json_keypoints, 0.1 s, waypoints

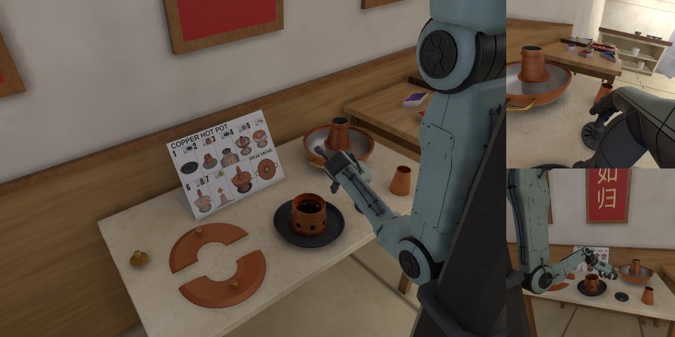R 512 -100 141, 42 2 -91, 16 -99 5, 82, tips 19 13 149, 30 124 149, 8 104 150, -13 48 80. Base. Camera -330 457 911, 79 -22 -57, -31 -95 -6
{"arm": {"points": [461.7, -103.3, 250.2, 503.3, -50.2, 138.6, 520.0, -150.5, 143.6], "thumb": [19.4, 13.3, 148.8], "index": [30.4, 124.0, 149.4], "middle": [8.4, 104.5, 149.6], "ring": [-13.1, 48.4, 79.7]}, "base": [0.0, 0.0, 0.000]}

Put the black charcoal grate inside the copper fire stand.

{"arm": {"points": [462.4, -151.1, 233.6, 505.9, -106.9, 121.9, 519.2, -193.7, 127.4], "thumb": [19.4, 23.8, 148.8], "index": [30.4, 124.8, 149.3], "middle": [8.4, 94.0, 149.6], "ring": [-13.2, 48.3, 79.8]}, "base": [-0.4, 0.0, 0.000]}
